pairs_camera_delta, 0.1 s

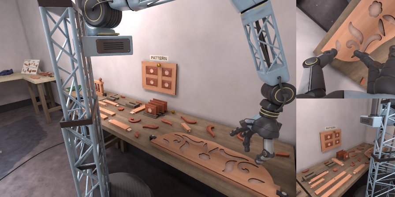R 449 234 671, -10 94 34, 0 -34 94, 50, tips 0 -38 176, 30 124 157, 0 36 178, -30 124 157. Camera 584, -2 -94 -35

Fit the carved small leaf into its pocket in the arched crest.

position x=+1 y=-7 z=-2 rotation rx=+0.0 ry=+0.2 rz=-0.5 grip=-5 thumb thumb_x=+0 thumb_y=+4 thumb_z=+0 index index_x=+0 index_y=+0 index_z=+0 middle middle_x=+0 middle_y=-4 middle_z=+0 ring ring_x=+0 ring_y=+0 ring_z=+0
